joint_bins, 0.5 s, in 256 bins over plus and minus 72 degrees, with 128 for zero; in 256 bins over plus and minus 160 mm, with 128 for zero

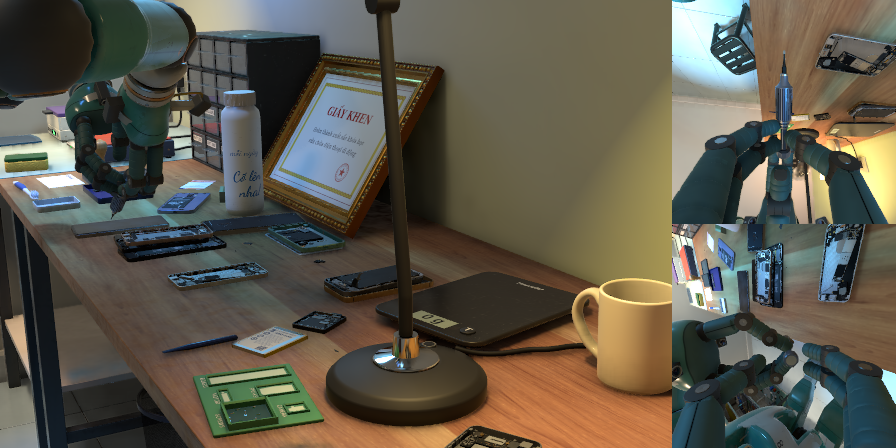R joints 98 80 -67 117 124 -54 134, 448 -87 175, -6 68 -73, 7 -73 -68, 39, tips 0 -28 146, 12 28 146, -12 28 146. L joints 89 51 -52 117 -96 58 87, 448 -65 157, 7 -71 -70, 100 10 0, 3, tips 0 9 145, 12 -12 146, -12 -9 147. Torso joints 384. Base. Camera 172 -1255 391, 43 87 -25, 90 -45 -2

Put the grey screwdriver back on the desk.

133 126 130 117 138 102 103 31 128 136 127 128 121 128 128 121 128 128 128 128 128 128 128 128 0 128 128 128 128 128 128 128 128 128 128 128 128 128
